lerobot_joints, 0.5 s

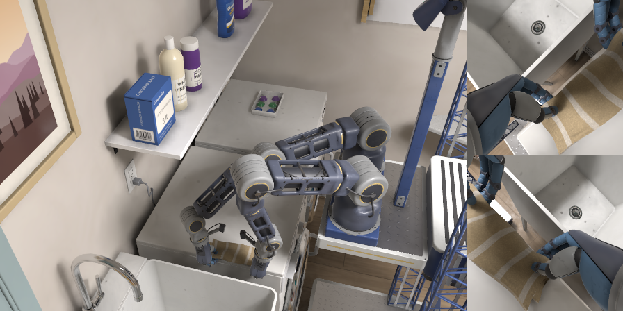R joints -31 92 21 36 -15 64 -48, 650 222 13, -20 -60 -77, -11 80 -59, 9, tips 13 28 104, 18 50 106, 3 49 105, -11 47 103. L joints 35 67 8 133 2 -27 61, 499 222 13, 18 -63 -76, -4 -78 63, 8, tips 12 -29 104, 18 -47 105, 3 -51 107, -11 -49 103. Torso joints 733. Camera 259 1223 1377, 23 -73 -64, -96 -29 -1
{"right_j1.pos": -30.8, "right_j2.pos": 91.8, "right_j3.pos": 20.6, "right_j4.pos": 36.2, "right_j5.pos": -15.4, "right_j6.pos": 64.0, "right_j7.pos": -47.9, "right_grip.pos": 11, "right_thumb_x.pos": 12.7, "right_thumb_y.pos": 27.5, "right_thumb_z.pos": 104.4, "right_index_x.pos": 17.7, "right_index_y.pos": 49.8, "right_index_z.pos": 105.8, "right_middle_x.pos": 3.4, "right_middle_y.pos": 48.7, "right_middle_z.pos": 105.2, "right_ring_x.pos": -11.0, "right_ring_y.pos": 46.8, "right_ring_z.pos": 103.5, "left_j1.pos": 34.6, "left_j2.pos": 66.7, "left_j3.pos": 8.1, "left_j4.pos": 133.0, "left_j5.pos": 1.7, "left_j6.pos": -26.8, "left_j7.pos": 60.8, "left_grip.pos": 9, "left_thumb_x.pos": 12.4, "left_thumb_y.pos": -28.7, "left_thumb_z.pos": 104.4, "left_index_x.pos": 17.7, "left_index_y.pos": -47.2, "left_index_z.pos": 105.5, "left_middle_x.pos": 3.3, "left_middle_y.pos": -50.5, "left_middle_z.pos": 106.6, "left_ring_x.pos": -11.0, "left_ring_y.pos": -48.7, "left_ring_z.pos": 103.1, "t1.pos": 733.5}

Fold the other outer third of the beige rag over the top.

{"right_j1.pos": -28.6, "right_j2.pos": 87.8, "right_j3.pos": 21.6, "right_j4.pos": 43.2, "right_j5.pos": -14.9, "right_j6.pos": 60.7, "right_j7.pos": -48.5, "right_grip.pos": 0, "right_thumb_x.pos": 12.6, "right_thumb_y.pos": 36.1, "right_thumb_z.pos": 104.9, "right_index_x.pos": 18.0, "right_index_y.pos": 38.2, "right_index_z.pos": 104.5, "right_middle_x.pos": 3.3, "right_middle_y.pos": 48.8, "right_middle_z.pos": 104.7, "right_ring_x.pos": -10.8, "right_ring_y.pos": 45.8, "right_ring_z.pos": 102.1, "left_j1.pos": 31.5, "left_j2.pos": 63.9, "left_j3.pos": 7.3, "left_j4.pos": 135.3, "left_j5.pos": 4.6, "left_j6.pos": -27.8, "left_j7.pos": 61.0, "left_grip.pos": 0, "left_thumb_x.pos": 12.5, "left_thumb_y.pos": -38.1, "left_thumb_z.pos": 104.6, "left_index_x.pos": 17.9, "left_index_y.pos": -38.6, "left_index_z.pos": 104.6, "left_middle_x.pos": 3.4, "left_middle_y.pos": -49.0, "left_middle_z.pos": 105.6, "left_ring_x.pos": -10.6, "left_ring_y.pos": -46.2, "left_ring_z.pos": 101.9, "t1.pos": 733.6}
